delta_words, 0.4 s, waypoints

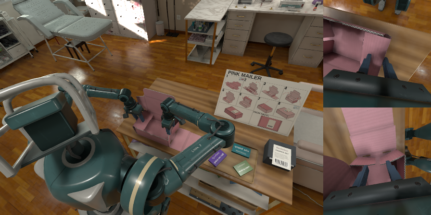R -31 818 556, 0 100 1, -43 0 -90, 50. L -222 821 643, 21 97 -7, -88 22 43, 34. Base. Camera 897, -8 74 66, 99 10 0

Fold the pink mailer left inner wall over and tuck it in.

R right 1 down 2 away 3 tipaway 0 open 1 L right 2 down 2 away 4 tipaway 0 open 1 B500500500
